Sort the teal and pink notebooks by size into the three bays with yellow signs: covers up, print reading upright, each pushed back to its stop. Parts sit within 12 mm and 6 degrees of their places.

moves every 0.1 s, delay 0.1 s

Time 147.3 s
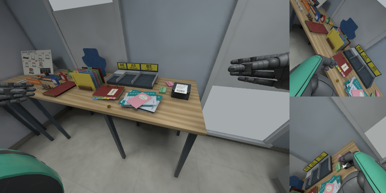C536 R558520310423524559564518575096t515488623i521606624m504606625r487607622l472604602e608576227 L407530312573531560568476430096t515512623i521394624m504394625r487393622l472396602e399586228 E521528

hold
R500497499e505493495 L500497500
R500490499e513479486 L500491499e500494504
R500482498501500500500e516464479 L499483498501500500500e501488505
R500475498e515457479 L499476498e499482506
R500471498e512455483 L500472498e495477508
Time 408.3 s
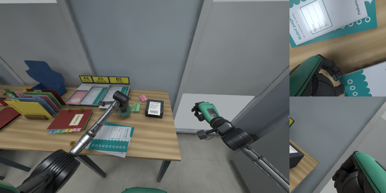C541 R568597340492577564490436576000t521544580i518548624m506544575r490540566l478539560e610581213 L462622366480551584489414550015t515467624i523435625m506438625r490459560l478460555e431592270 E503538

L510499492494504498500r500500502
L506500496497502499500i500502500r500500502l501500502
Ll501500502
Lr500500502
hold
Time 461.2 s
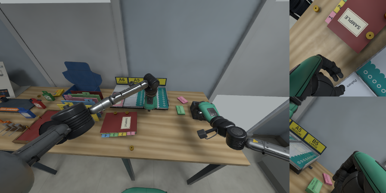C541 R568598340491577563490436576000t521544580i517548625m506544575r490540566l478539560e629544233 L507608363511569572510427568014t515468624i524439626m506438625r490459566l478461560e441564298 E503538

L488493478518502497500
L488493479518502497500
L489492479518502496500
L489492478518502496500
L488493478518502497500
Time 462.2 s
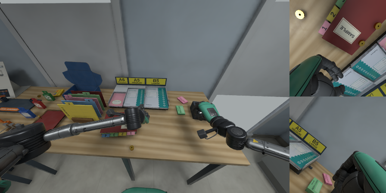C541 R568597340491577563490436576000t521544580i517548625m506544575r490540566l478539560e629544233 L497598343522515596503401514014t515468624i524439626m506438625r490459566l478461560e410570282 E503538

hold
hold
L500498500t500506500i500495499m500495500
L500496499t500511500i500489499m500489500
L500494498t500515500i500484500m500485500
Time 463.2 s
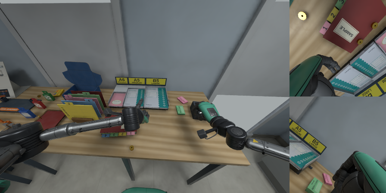C541 R568597340491577563490436576000t521544580i517548625m506544575r490540566l478539560e629544233 L497593341522514596503401514069t515495625i524411625m506411625r490459566l478461560e409569283 E503538

L500489497
L500489497
L500489497
L500490497
L500492498
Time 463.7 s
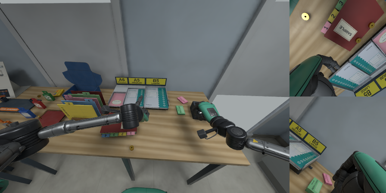C541 R568597340491577563490436576000t521544580i517548625m506544575r490540566l478539560e629544233 L496587340522514596503401514073t515497624i524409625m506410625r490459566l478461560e409568284 E503538

L500494498
hold
hold
hold
hold
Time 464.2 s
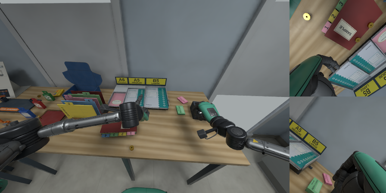C541 R568597340491577563490436576000t521544580i517548625m506544575r490540566l478539560e629544233 L496585339522514596503401514073t515497624i524409625m506410625r490459566l478461560e409567285 E503538

hold
hold
hold
hold
hold
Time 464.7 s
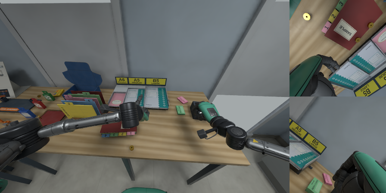C541 R568597340491577563490436576000t521544580i517548625m506544575r490540566l478539560e629544233 L496585339522514596503401514073t515497624i524409625m506410625r490459566l478461560e409567285 E503538

done
